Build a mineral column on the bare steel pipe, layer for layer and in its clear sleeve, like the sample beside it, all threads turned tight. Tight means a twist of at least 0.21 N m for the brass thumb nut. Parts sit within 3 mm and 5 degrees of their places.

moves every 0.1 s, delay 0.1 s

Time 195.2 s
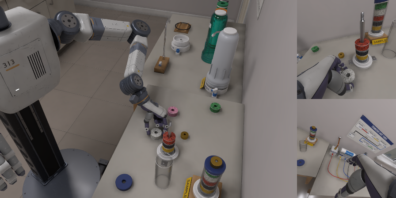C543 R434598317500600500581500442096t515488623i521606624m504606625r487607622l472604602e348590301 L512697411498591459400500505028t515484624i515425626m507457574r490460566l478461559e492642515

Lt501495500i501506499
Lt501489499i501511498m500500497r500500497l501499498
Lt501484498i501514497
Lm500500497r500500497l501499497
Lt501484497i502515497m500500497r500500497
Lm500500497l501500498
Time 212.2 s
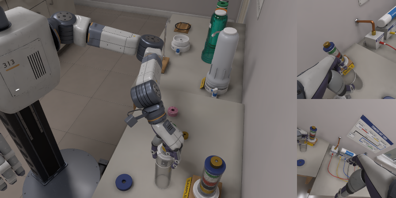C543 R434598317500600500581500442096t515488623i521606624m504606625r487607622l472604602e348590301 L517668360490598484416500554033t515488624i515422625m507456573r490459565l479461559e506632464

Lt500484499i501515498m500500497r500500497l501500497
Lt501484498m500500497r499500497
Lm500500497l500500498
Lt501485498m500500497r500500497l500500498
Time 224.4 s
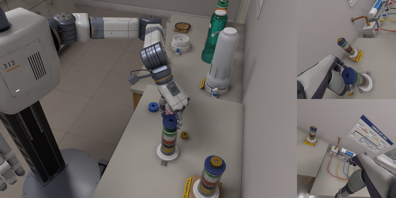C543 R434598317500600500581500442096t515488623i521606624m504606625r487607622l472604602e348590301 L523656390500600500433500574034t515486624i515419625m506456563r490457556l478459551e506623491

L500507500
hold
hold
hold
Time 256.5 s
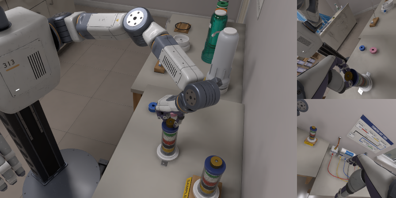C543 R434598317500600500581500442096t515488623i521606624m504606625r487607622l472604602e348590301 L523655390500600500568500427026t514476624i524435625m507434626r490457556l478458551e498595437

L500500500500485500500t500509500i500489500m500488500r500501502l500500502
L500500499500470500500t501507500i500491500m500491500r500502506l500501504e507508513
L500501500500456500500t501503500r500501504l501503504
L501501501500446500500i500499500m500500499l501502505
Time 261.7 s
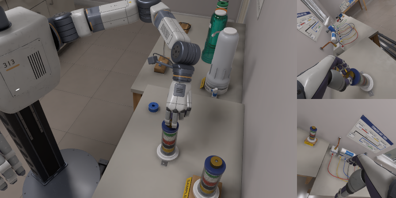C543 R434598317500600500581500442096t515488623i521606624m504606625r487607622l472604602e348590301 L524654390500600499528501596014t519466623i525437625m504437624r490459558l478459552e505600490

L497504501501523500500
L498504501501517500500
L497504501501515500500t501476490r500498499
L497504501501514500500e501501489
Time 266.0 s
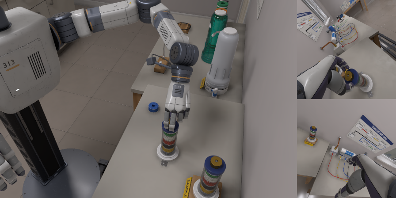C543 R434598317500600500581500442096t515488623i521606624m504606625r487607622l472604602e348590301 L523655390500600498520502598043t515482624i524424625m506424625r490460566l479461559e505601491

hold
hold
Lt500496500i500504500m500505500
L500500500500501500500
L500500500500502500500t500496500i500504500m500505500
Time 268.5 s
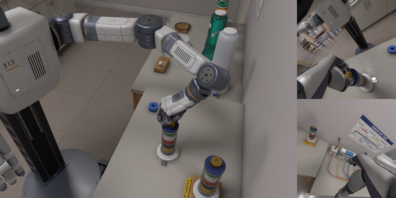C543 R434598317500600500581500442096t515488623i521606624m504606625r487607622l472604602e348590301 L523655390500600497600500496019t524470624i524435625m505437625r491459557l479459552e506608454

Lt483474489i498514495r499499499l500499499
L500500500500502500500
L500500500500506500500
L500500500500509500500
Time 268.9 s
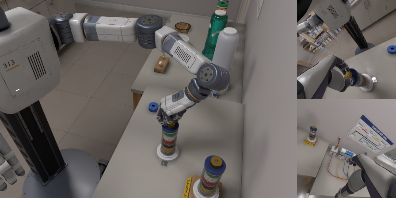C543 R434598317500600500581500442096t515488623i521606624m504606625r487607622l472604602e348590301 L523655390500600497600500495019t523470624i523435625m505437625r490458556l478458551e506608454

L500500499501511500500
L500500499500499500500
hold
L500500500
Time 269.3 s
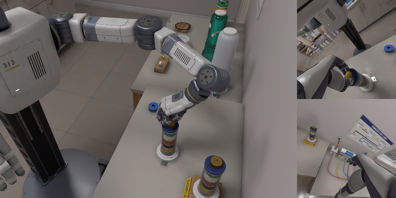C543 R434598317500600500581500442096t515488623i521606624m504606625r487607622l472604602e348590301 L523655390500600498600500492019t523470624i523435625m505436625r490458556l478458551e505608452

Li499514495m501514493r500499499
hold
L500500499500501500500t490480493i499511497m501511495r500499500
Lt495493498i500504499m501504499r500500501
L500499499t500501500i499499500m500499500
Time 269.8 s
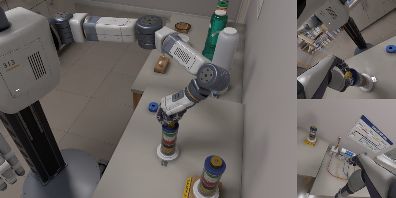C543 R434598317500600500581500442096t515488623i521606624m504606625r487607622l472604602e348590301 L523655390500600497600500493020t523470624i523435625m505436625r490457556l478458551e505608453

L500498500t499503500i499497500m500497500r500501500
L500497500t498505500i499495500m499495500
L500493500t494518500i500483500m500482500r500500503l500502504
L499487500t493522500i501481500m501479500r500501504l500501503
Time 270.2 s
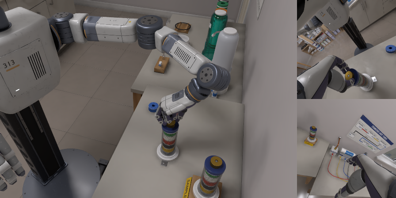C543 R434598317500600500581500442096t515488623i521606624m504606625r487607622l472604602e348590301 L523654390500600497600500492029t523475624i523430625m504432625r490458556l478458551e505608453

L496476503t494516500i501486500m502484500l501502506
L490468508499500498500r500501506l501501504e501482519
L480468518496500495500t498501500m501499500l500500503e504480541
L470473526493500492500r500501504l500500502e504483559
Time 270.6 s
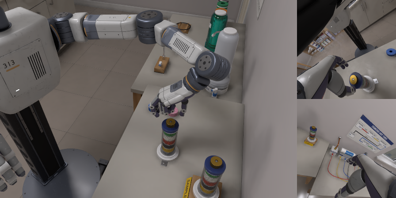C543 R434598317500600500581500442096t515488623i521606624m504606625r487607622l472604602e348590301 L521646391501600497600499492065t516493624i524413625m506413625r490459561l479461556e506604456

L465480530492500491500r500500502l500500502e502490561
L467483528492500492500e499494553
L475488521494500494500r500500501e497495539
L484493513
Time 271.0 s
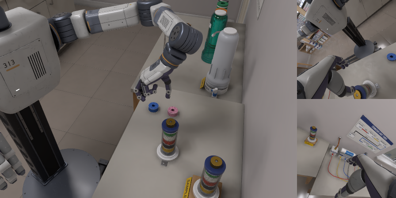C543 R434598317500600500581500442096t515488623i521606624m504606625r487607622l472604602e348590301 L510637401513598487599486493065t515493624i524413625m506413625r490460566l478461559e506599477

L492497506499500499500
hold
hold
hold
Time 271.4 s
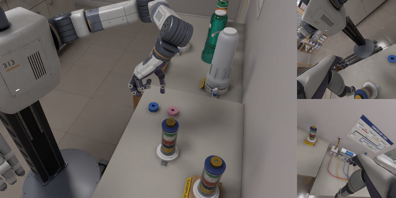C543 R434598317500600500581500442096t515488623i521606624m504606625r487607622l472604602e348590301 L505635405516597484598483493065t515493624i524413625m506413625r490460566l478461559e506598484

hold
hold
hold
hold
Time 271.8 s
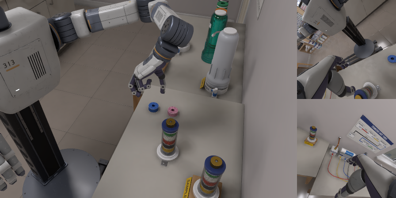C543 R434598317500600500581500442096t515488623i521606624m504606625r487607622l472604602e348590301 L505635405516597484598483493065t515493624i524413625m506413625r490460566l478461559e506598484

hold
hold
hold
hold
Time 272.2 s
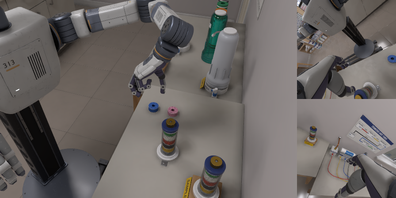C543 R434598317500600500581500442096t515488623i521606624m504606625r487607622l472604602e348590301 L505635405516597484598483493065t515493624i524413625m506413625r490460566l478461559e506598484

done
